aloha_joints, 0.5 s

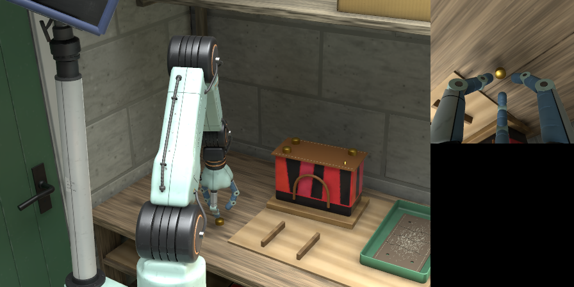R joints -24 30 114 -5 26 7, 426 196 55, 9 4 -100, 92 37 10, 38, tips 0 -27 147, 23 13 146, -23 13 147. Torso joints 308. Base. Camera -788 -693 990, 73 53 -44, 57 -82 -5
[-0.423, 0.525, 1.989, -0.088, 0.447, 0.115, 0.26, 0.000, -0.027, 0.147, 0.023, 0.013, 0.146, -0.023, 0.013, 0.147, 0.308, 0.000, 0.000, 0.000]

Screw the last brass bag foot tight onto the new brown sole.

[-0.415, 0.603, 1.915, -0.066, 0.524, 0.086, 0.27, 0.000, -0.027, 0.147, 0.023, 0.013, 0.146, -0.023, 0.013, 0.147, 0.308, 0.000, 0.000, 0.000]
